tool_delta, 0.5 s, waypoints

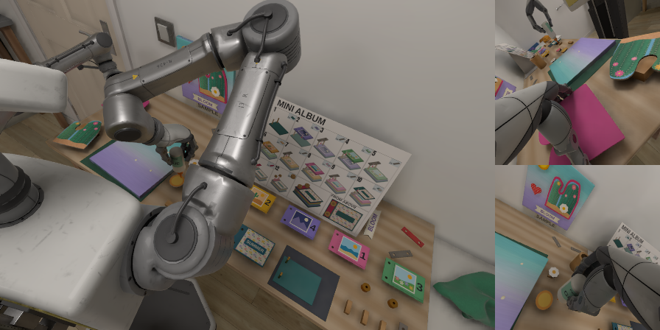R -149 554 480, 0 100 0, 70 0 71, 32, tips 14 24 134, 25 73 136, 6 72 136, -11 67 131. L -456 690 848, -3 100 3, -73 -4 68, 104, tips 8 20 129, 26 -132 124, 6 -127 128, -14 -128 124. Base. Camera 1562, 8 76 64, 99 -10 0

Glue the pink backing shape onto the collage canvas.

R500500500500500500485t497506499i500497499m500497499r500500500 L500502475500500500500t501496502i500502501m500501500r500500500 B500500500
